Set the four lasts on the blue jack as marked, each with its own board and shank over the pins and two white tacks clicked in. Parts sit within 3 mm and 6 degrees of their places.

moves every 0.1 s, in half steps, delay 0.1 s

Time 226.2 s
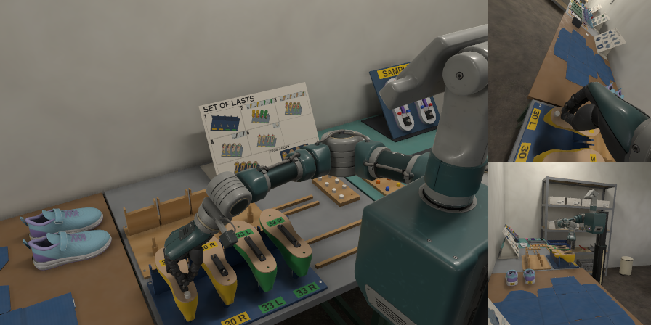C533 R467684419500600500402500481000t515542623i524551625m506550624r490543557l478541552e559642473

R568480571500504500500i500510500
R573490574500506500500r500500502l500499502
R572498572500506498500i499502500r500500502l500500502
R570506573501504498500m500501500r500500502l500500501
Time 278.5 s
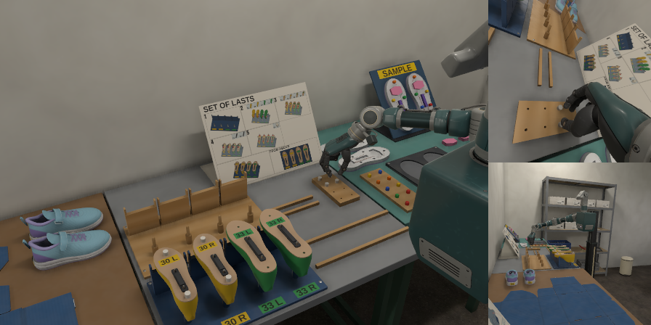C533 R574712556500600499400500509019t515530624i524563626m506564625r490540566l479539560e664648510

R513510509
hold
R499498496
hold
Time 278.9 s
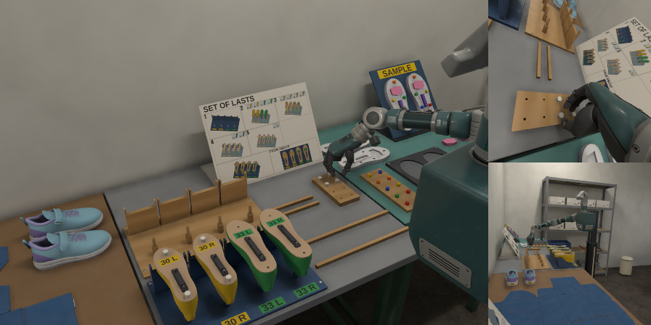C533 R577714558500600500400500509019t515530624i524563626m506564625r490540566l479539560e665649510

hold
hold
hold
R497496497
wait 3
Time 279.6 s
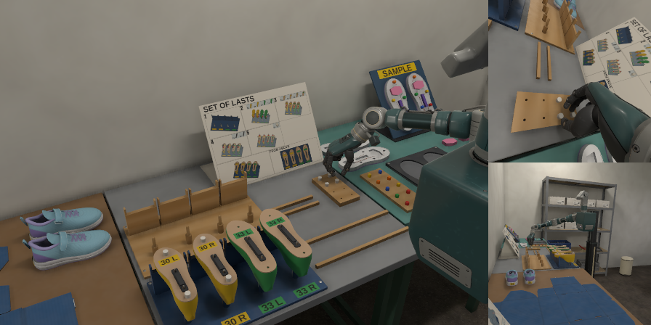C533 R577714558500600500400501509019t515530624i524563626m506564625r490540566l479539560e665649510

R501516498500500502500
R501532498
R501534498
R500526498
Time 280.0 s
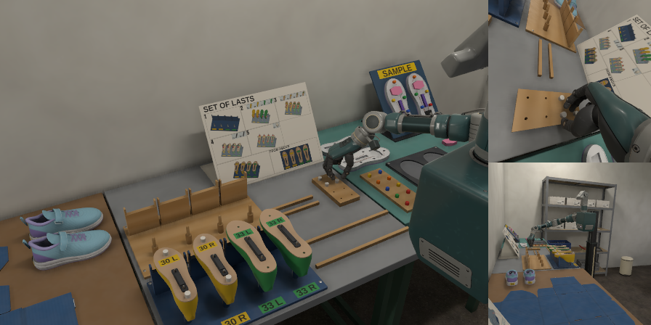C533 R577718558500600500400500509019t515530624i524563626m506564625r490540566l479539560e664651509

R499516496
hold
R501500498
Rt500502500i500497500m500498500
Rt500504500i500495500m500495500
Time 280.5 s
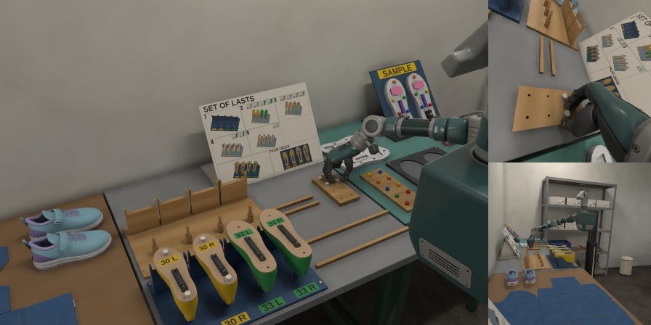C533 R577721558499600500400499509019t515530624i524563626m506564625r490540566l479539560e663653509

Rt500504500i500494500
Rt500504500i500494500m500495500
Rt500504500i500494499m500495500
Rt500504500i500493499m500495500
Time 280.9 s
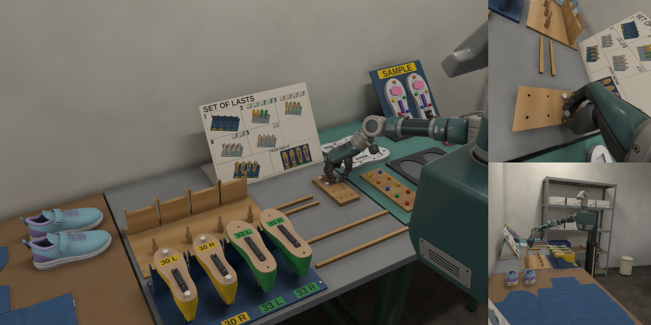C533 R577721558499600500400499509009t515534624i524558626m506558625r490540566l479539560e663653509

Rt500499500i500498499m500497500
Rt500504499i499497499m500499499l500500499
Rt501509497i498496498m500497498r500500497l500500498
Rt501513496i498494498m500496497l501500497
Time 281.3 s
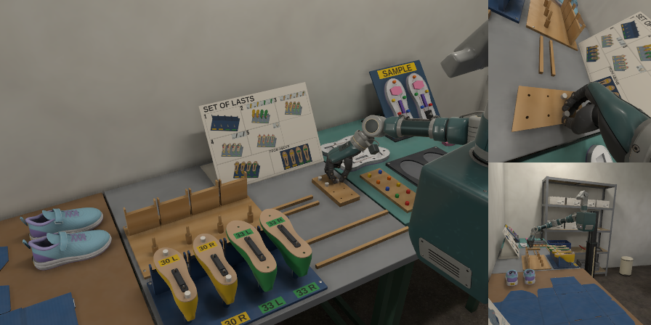C533 R577721558499600500400500509007t515534625i524556626m506556625r490540566l478539559e663653509

Rr500500497
Ri499493498m500495498r500500497l501501497
Rr500500497
Rr500500497l500500498
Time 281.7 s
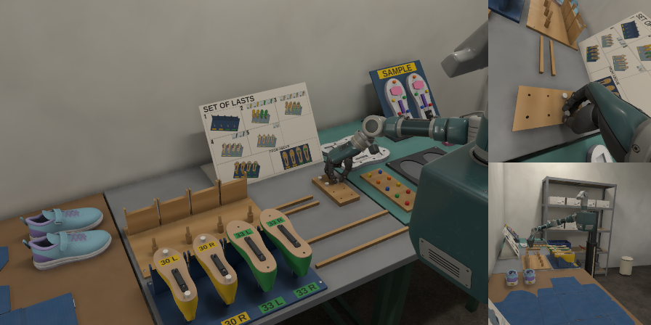C533 R577721558499600500400499509005t515536624i524556626m506556625r490540562l479540556e663653509

Rr500500497l500500498
R499498496
R499488496r500501498l500501498
R499474494e507482502
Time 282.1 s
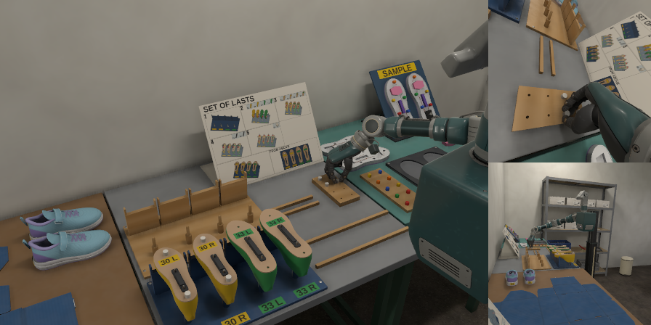C533 R577721558500600500400500510005t515536624i524555626m507556625r490540559l479540553e663653509

R491456482
R480448464t502511497r500501498l500501498
R468448440500496500500
R460452424500494500500
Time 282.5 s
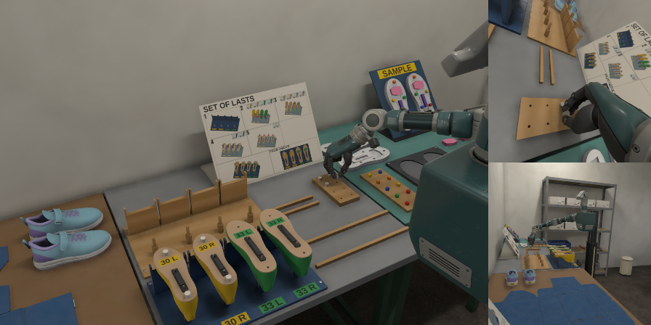C533 R574712553500600500400500509005t515536624i524555626m507556625r490541557l478542551e666648509

R455456414500494500500r499502499
R452460411500494500500
R452464409500494500500
R451468407498494500500e484490508
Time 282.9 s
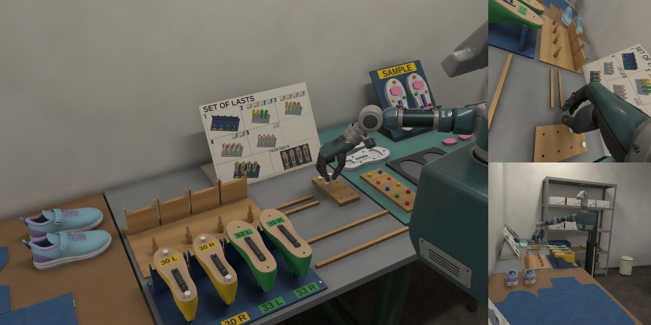C533 R564703535499600501400499505005t515536624i524555626m507556625r490543555l478542551e667645510

R452468409498494500500e476490510
R452468409500494500500e470494510
R451472407500494500500
R451474407498494500500
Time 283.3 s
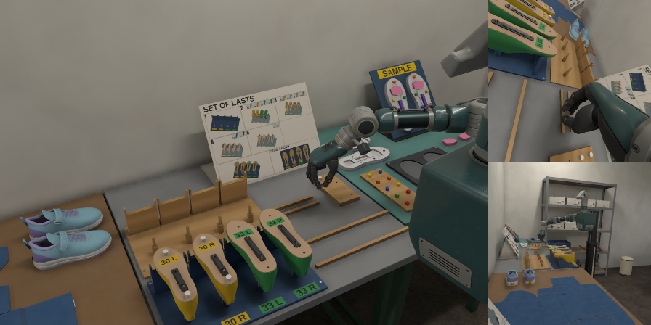C533 R554696515499600500400499500005t515536624i524555626m507556625r490543555l478542551e662643512

R451474407498494500500
R451474407500494502500
R451476407500494500500
R451478407500494500500e429500506
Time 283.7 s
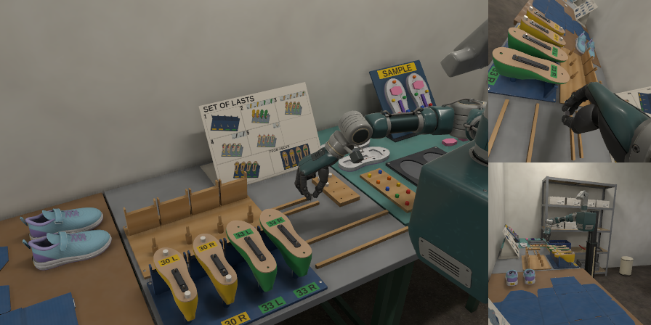C533 R543690496499600500400499496005t515536624i524555626m507556625r490543555l478542551e651644514

R449480406500494500500e422498503
R451482405500492500500
R451484405500492500500
R451486405500494502500
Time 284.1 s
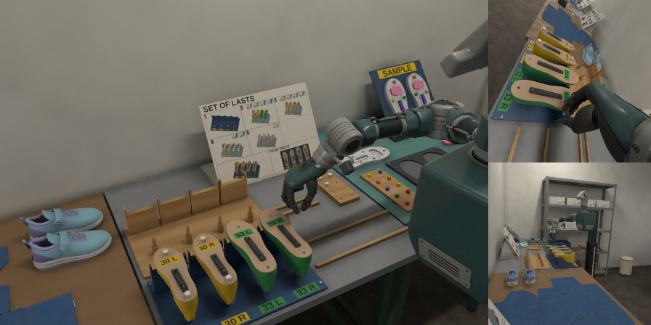C533 R533686476499600500400499491005t515536624i524555626m507556625r490543555l478542551e634645515

R451488405500494502500
R451490405500494500500
R451494405500494500500e410500472
R451500407500494500500e412502465
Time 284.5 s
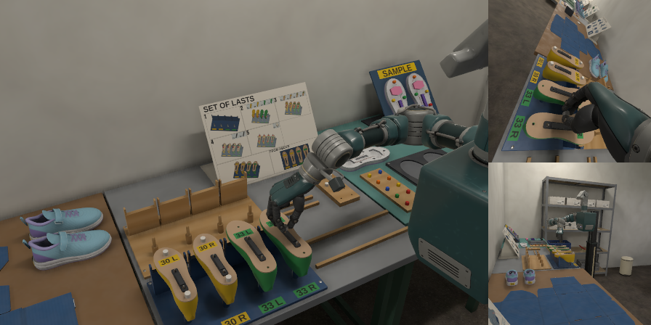C533 R522684455499600499401498486005t515536624i524555626m507556625r490543555l478542551e614646511

R455512413500494502500e422510460
R459522422499496502500
R474528449
R487528474500498500500
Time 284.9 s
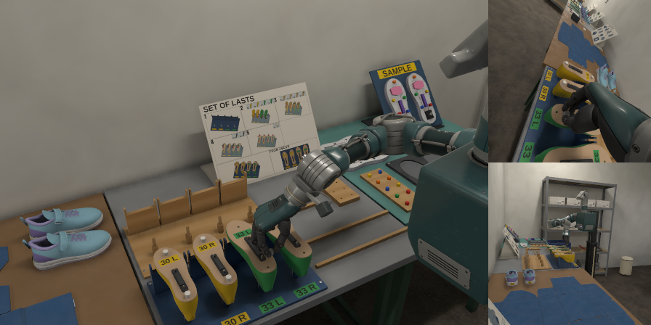C533 R512687437498600499402498482005t515536624i524555626m507556625r490543555l478542551e597648503

R498520490
hold
hold
hold
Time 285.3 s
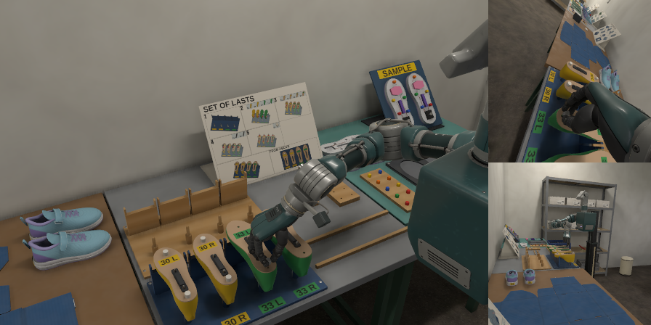C533 R511690436498600499402498482005t515536624i524555626m507556625r490543555l478542551e595651500

hold
hold
Rt503511496
R502500500
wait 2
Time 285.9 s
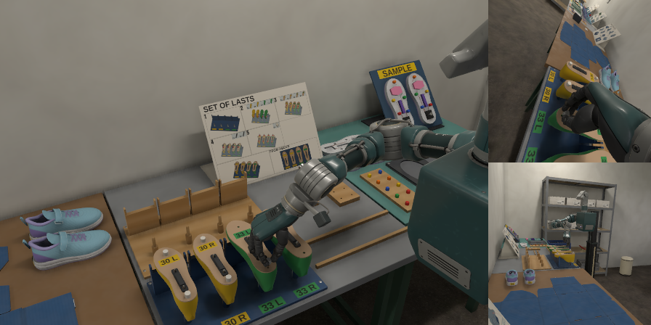C533 R512690436498600499402498482005t516536624i524556626m507556625r490543555l478542551e595651501

R500500498
hold
R500502498
R498504499
R498504499
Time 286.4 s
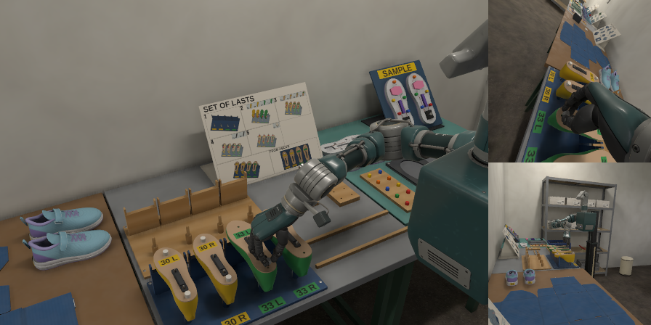C533 R512690436498600499402498482005t516536624i524556626m507556625r490543555l478542551e595651501

R500506498
R500506498t500511497
R500506498
R500506498
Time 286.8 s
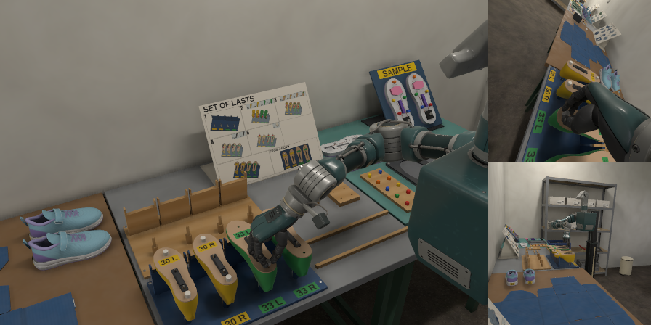C533 R511692436498600499402498482005t516536624i524556626m507556625r490543555l478542551e595651500

R501508498
R501510498
R501510498
R500508498
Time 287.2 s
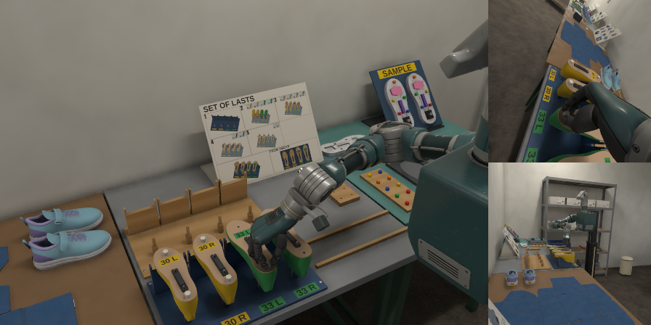C533 R511693436498600499402498482005t516536624i524555626m507556625r490543555l478542551e595652500

hold
R500500498
hold
hold
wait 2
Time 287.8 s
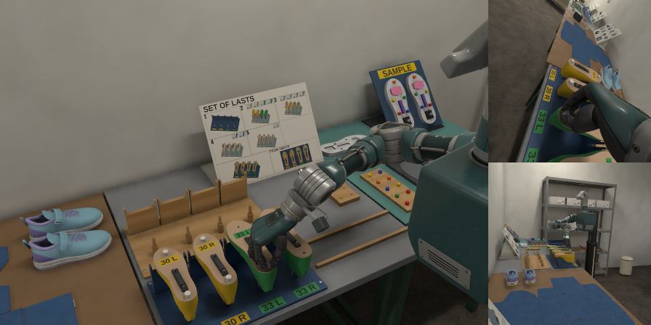C533 R511694436498600499402498482005t516536624i524555626m507556625r490543555l478542551e595653500

hold
Rt501508497i499495498m500497498
Rt500502499i500499499m500499499
Rt500499500i500501500m500501500
Rt500499500i500502500m500501500
Rt500498500i500502500m500502500
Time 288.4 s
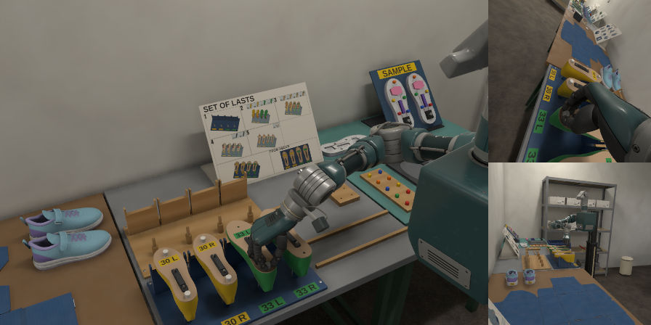C533 R511694436498600499402498482007t516534624i525557626m507557625r490543555l478542551e595653500

Rt500498500i500503500m500503500
Rt500496500i500504500m500504500
Rt500497500
Rt500499500i499503500m500502500r500498504l500499503
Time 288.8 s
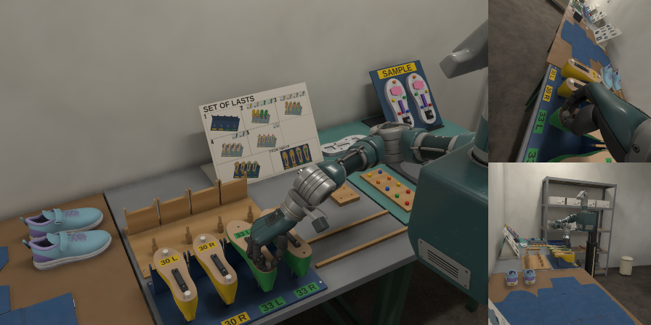C533 R511694436498600499402498482014t515531624i525560626m507560625r490543555l478542551e595653500

Rt500501500r500499503
R499496496r500498506l501498506
R495480497500500498500l500499503
R491468498501500498500i500499500l500500503
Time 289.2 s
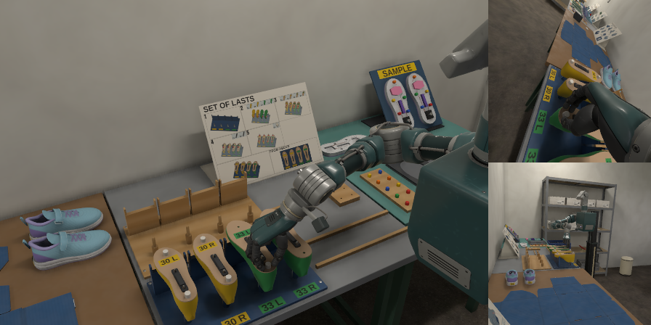C533 R511693436498600499402498482016t515531624i524562626m507562625r490541561l478540555e595653500

R493476498r500500502l500500502
Rr500500502
Rr500500502
Rt500503500i500496500m500497500r500500503l501499502
Rt500505500i500494500m500495500
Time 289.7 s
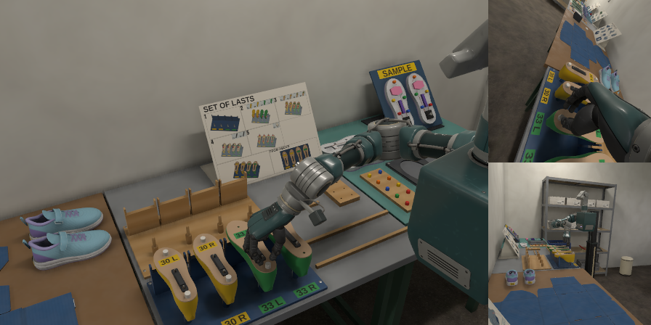C533 R510689436499600499402499482015t515531624i524562626m507562625r490541564l478540558e593650500

R500502500i500494500
Rt500505500i500494500m500495500
Rt499505500i500494499m500495500
Rm500495500
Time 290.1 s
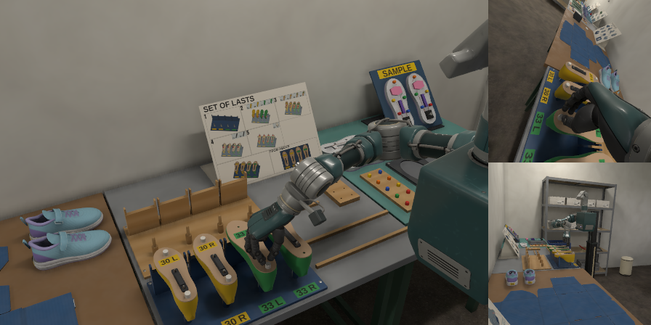C533 R510690436499600499402499482004t516537624i524555626m507556625r490541566l479539560e593650500

Rt500505500m500496500
Rt500503499i499498500m499498500r500500499
R501502498t501508497i499496499m499497498r500500498l500501498
R501506496t501512496i498494498m499495497r500500497l501500497
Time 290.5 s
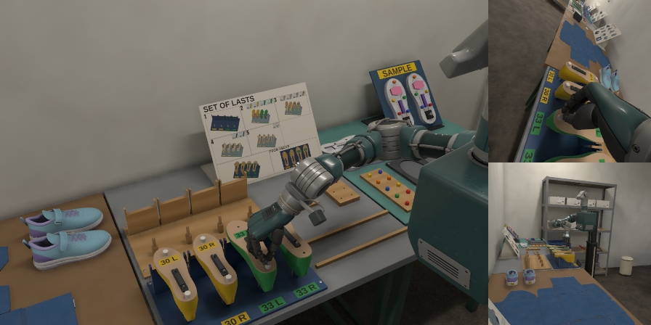C533 R510690436499600499402499482000t515541625i524551625m506552626r490541566l479539560e593650500

R500510498t501507498i499496499m500497499r500500497l501501497
R500512500t501503499i500498499m500499500r500500497l501500497
R502516501r500500497
R503518503i499498499m500498499r500501498l500501498
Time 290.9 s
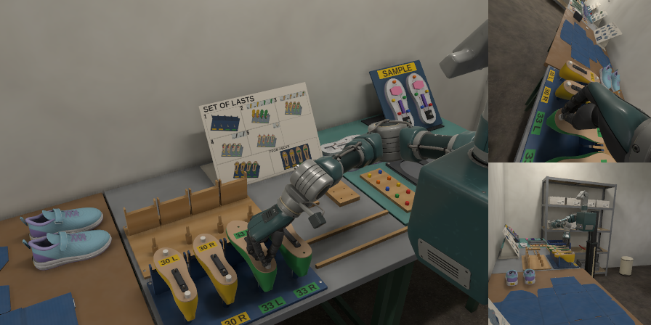C533 R510691436499600499402499482000t515542624i524550626m506551625r490540562l479540556e594651500

R503522503t501507498i498496499m500496498
R500522502t501510497i498494498m500495497r500501498l500501498
R499520502501500498500r500501497
Rl500500498
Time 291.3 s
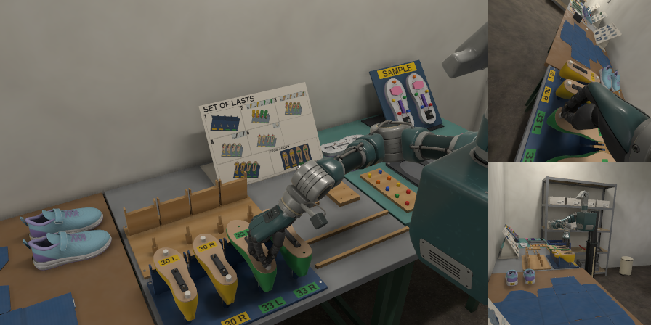C533 R510692437498600499402498481000t516545623i524552626m506551625r490541560l479541554e595652500

Rr500501498l500501498
R500514502r500501498
R500488500
R502462501t500508497
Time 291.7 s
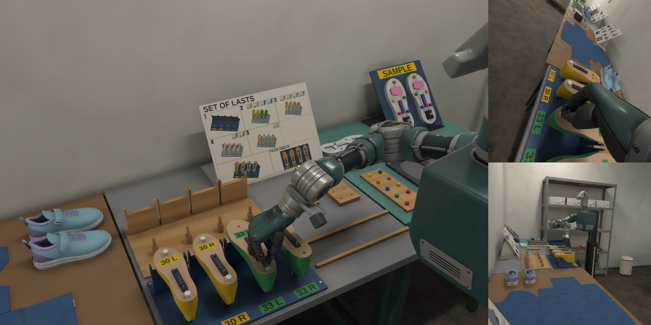C533 R510692437499600499402499481000t516545623i524552626m506551625r490542557l478542552e594651500

R510450514500502500500t500502498i499499498m500500499r500499502l500500501
R525460539500504500500t500492500i500507500m500508500r500499504l501499503
R535480565500504500500t499486501i501512501m500513501r500499506l501498505e557484537
R542494584500506500500i501511500r500499504e577488542
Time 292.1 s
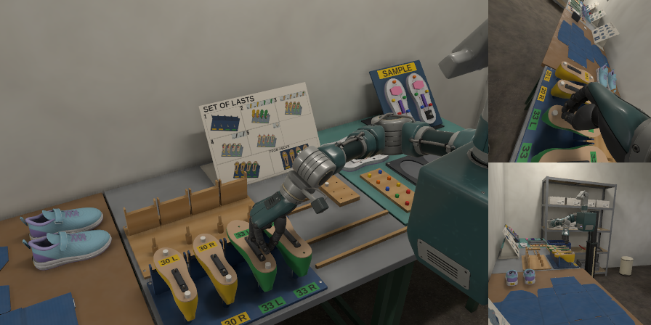C533 R512684441500600499401500483000t516543623i524553625m506553624r490542558l478541553e597647503

R546504591500506500500i499507500
R548512591502506500500r500500502l500500502
R545518587502506500500i499501500
R543520588500506500500r500500502l500500502
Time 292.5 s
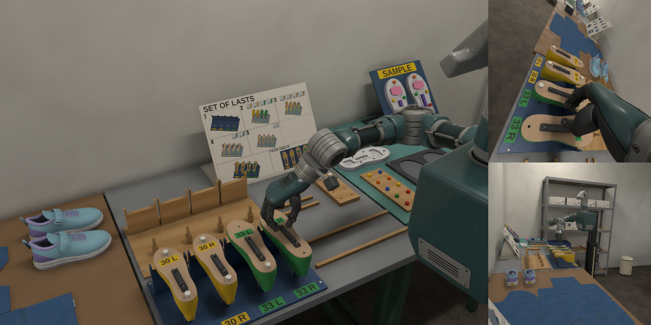C533 R522685461499600500401499487019t515530624i524564626m506564625r490541563l479540557e615646511

R543522588500506498500r500500502
R543522588500508498500
R543524588502508500500r500499501l500499501e574496506
R543526588502506500500e569494503
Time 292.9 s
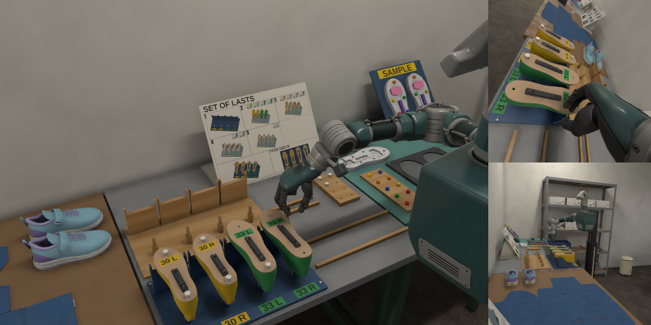C533 R532689481500600499400500492019t515530625i523564625m506564625r490541565l479540559e633647514

R543526588500506500500e566496500
R543528586500506500500
R545528586502506500500
R543528586502506500500
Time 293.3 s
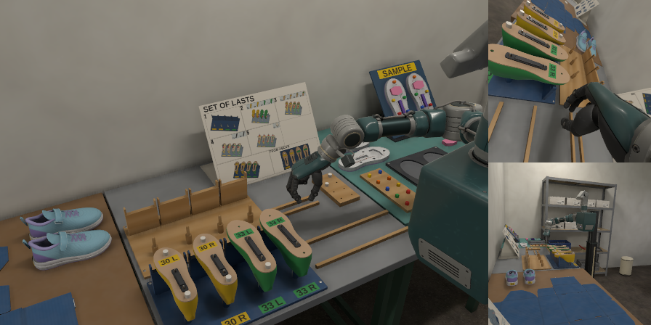C533 R542695501500600500400500497019t515530625i523564625m506564625r490540566l479539559e648646514

R543528588500506500500
R543530588500506500500
R543530586502508500500
R542530584502508500500
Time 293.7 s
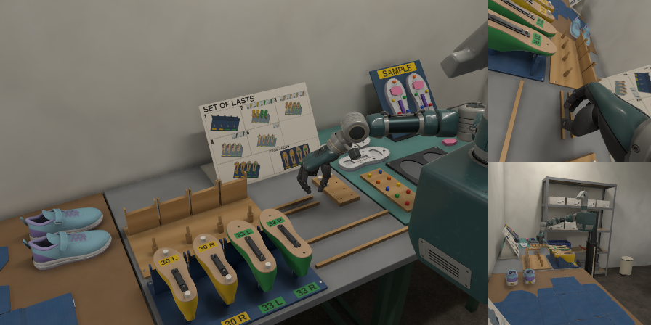C533 R551702521500600500400500501019t515530625i523564625m506564625r490540566l479539559e657647512

R543530586500506500500e514500497
R543530586500506500500
R542528582502506500500
R537528571502506500500
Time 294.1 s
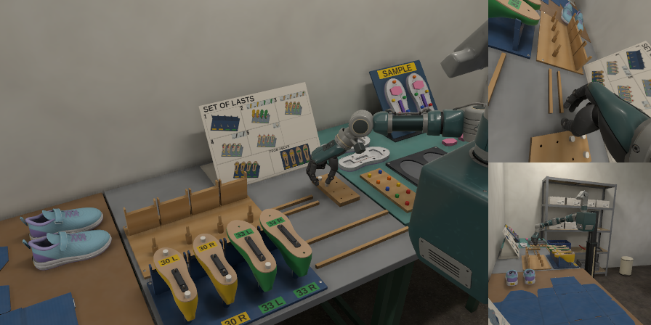C533 R561709540500600500400500507019t515530625i523564625m506564625r490540566l479539559e660647511

R526520553
R517512533500502500500
R507504513
hold
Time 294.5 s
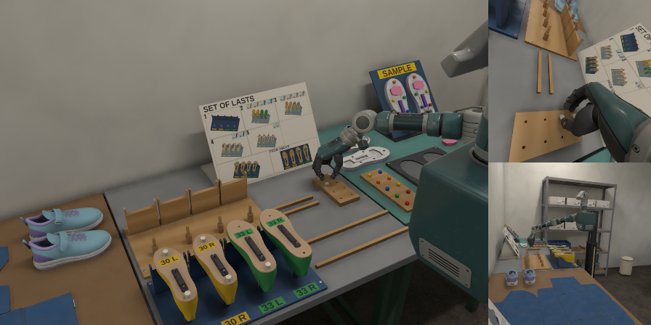C533 R567714553500600500400500510019t515530625i523564625m506564625r490540566l479539559e660650511

R499498496
hold
R500502498
R500516498
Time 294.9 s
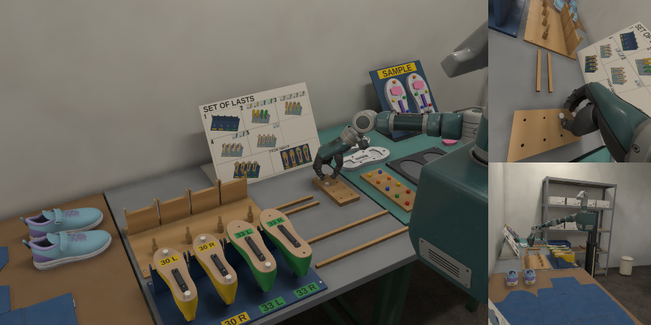C533 R567714554500600500400500510019t515530625i523564625m506564625r490540566l479539559e660650511

R500530498
R499532496502500500500
R499526496
R501514496
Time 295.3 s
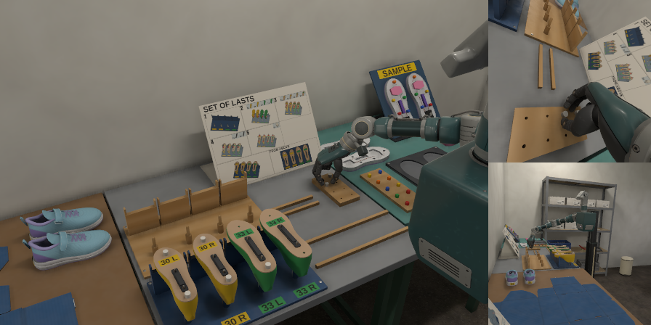C533 R567720554501600500400501510019t515530625i523564625m506564625r490540566l479539559e659652510

hold
hold
Rt500504500i500497500m500496500
Rt500505500i500495500m500495500
R500502498t500506500i500495500m500495500
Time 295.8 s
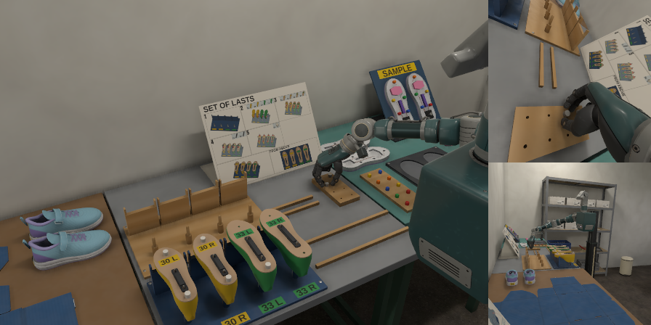C533 R567721554500600500400500510018t515530625i524564625m506563625r490540566l479539559e658653510

Rt500506500i500495500m500494500
Rt500507500i500495500m500494500
Rt500507499i500494500m500497500
Rt500505498i500498499m500498499
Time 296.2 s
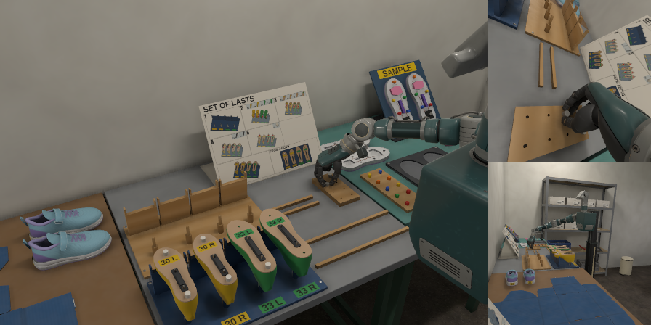C533 R567721554501600500400501510008t515534626i524558626m507556626r490540566l479539559e658653510

Rt501510496i499497498m499496497r500500499l500500499
Rt501514496i499496498m499494497r500500497l501500497
Rt502514495i499495498
Rr500500497l501501497
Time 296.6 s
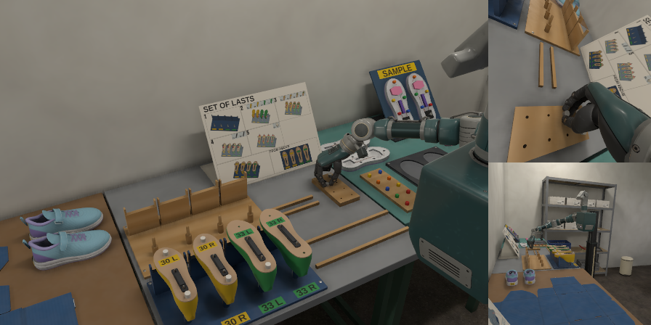C533 R567721554501600500400501510006t515536625i524557625m506555625r490540564l479539558e658653510

Rt501512496i498494498r500500497l501501497
hold
Rr500500497l500500498
hold
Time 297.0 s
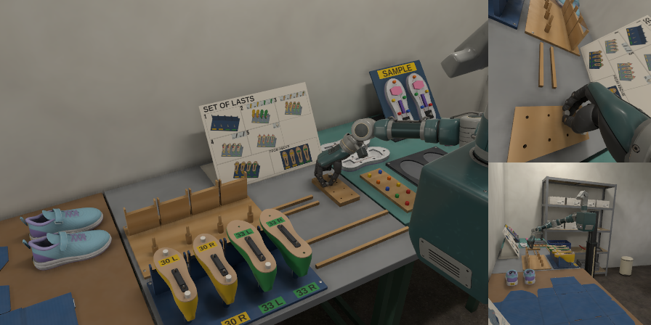C533 R567721554500600500400500510004t514537624i523557625m506555625r491540560l480540554e658653510

R500498498r499501497l500500498
R500486498
R497470495
R487452481i499493497r500501499l500501499e504476507
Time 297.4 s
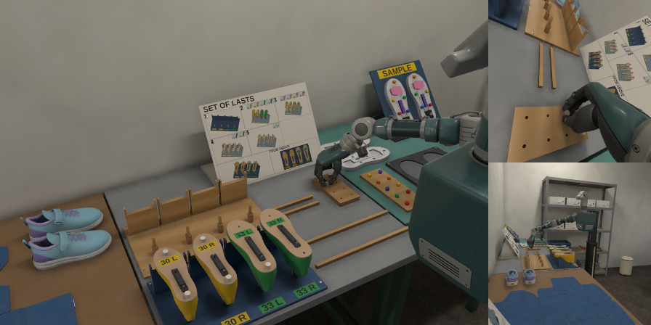C533 R567719554501600500400501510004t515537624i523557626m506555625r490541557l479540552e658653510

R472444464500498500500
R453444446500494500500
R439450431500492500500r500501499l500501499
R431454425498492500500
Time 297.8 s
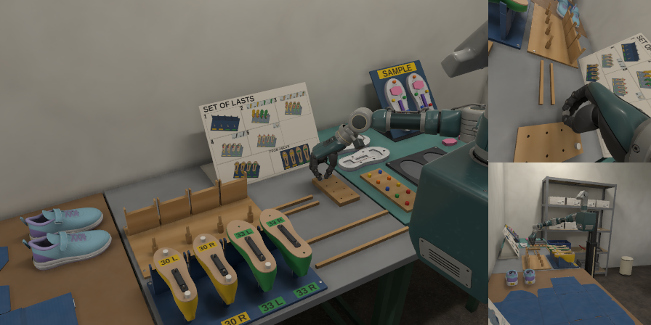C533 R560708545500600501400500507004t515537624i524557625m506555625r490541557l478541551e659648512

R431458423498494500500e464484511
R431462423500494500500e457486511
R431464423500492500500e453494508
R430466421499492502500e446498506
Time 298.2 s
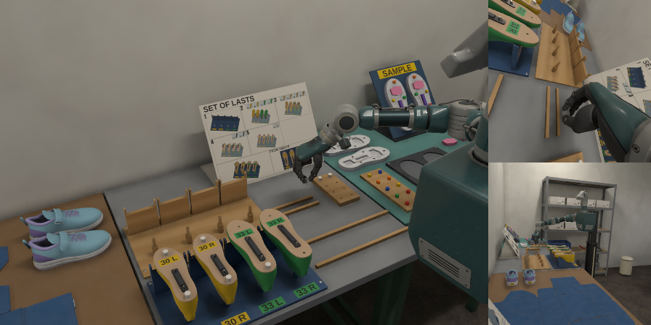C533 R545699529500600500400500502004t515537624i524557625m506555625r490542556l478542551e651645514

R430470419500492502500e443494504
R430472419500492500500
R430474419500492500500
R428476420500492502500
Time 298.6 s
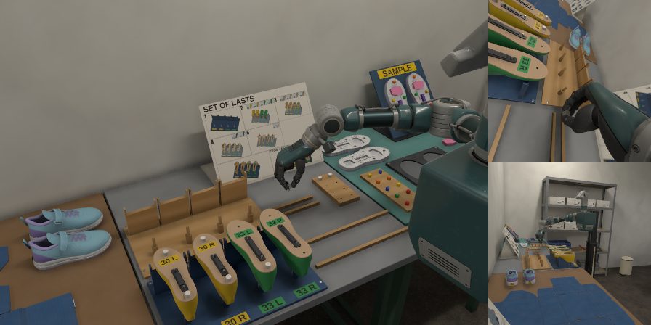C533 R529693512500600500400500496004t515537624i524557625m506555625r490542556l478542551e638644515

R428476420499492502500
R428478420498494500500e423492489
R430482419500494500500e420488486
R427486418500492502500
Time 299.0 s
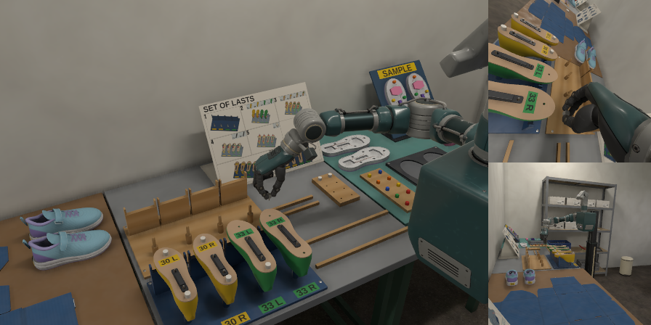C533 R513688495499600499400499490004t515537624i524557625m506555625r490542556l478542551e621643514

R430490419500492502500
R432498422500492500500
R441508431500494500500
R459518453500496502500
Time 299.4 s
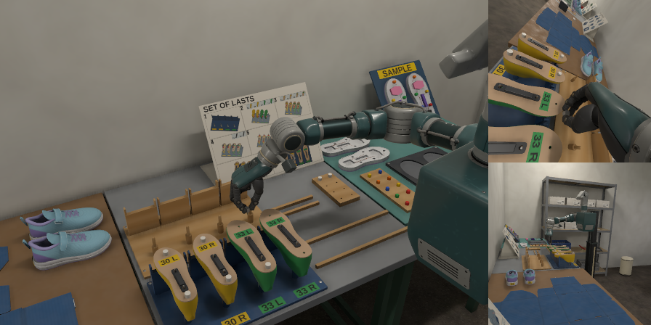C533 R498687478499600499401499484004t515537624i524557625m506555625r490542556l478542551e604642508

R479522476
R494514491
R499504496
hold
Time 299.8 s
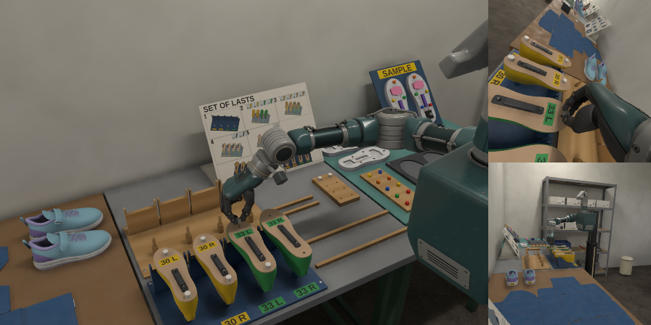C533 R494690473498600499401498483004t515537624i524557625m506555625r490542556l478542551e597645504

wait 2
R501502498500498500500
R502504500
R502506500
R500506498
